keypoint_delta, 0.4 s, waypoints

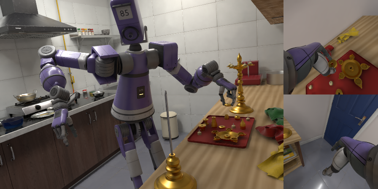R -352 333 892, 26 97 -2, -9 0 -100, 52, tips 15 1 124, 15 93 125, 7 43 75, -10 40 66. L 426 327 1132, -6 100 -8, -73 1 69, 17, tips 15 -25 124, 16 -68 125, 7 -44 63, -10 -43 56. Base. Camera 505, -2 19 98, 99 12 0

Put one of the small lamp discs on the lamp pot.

R500500500499500496500500505t500501501i500500500m500500500r500500500 L433445373509500500476500511t504465486i505535485m500500500r500500500 B500500500
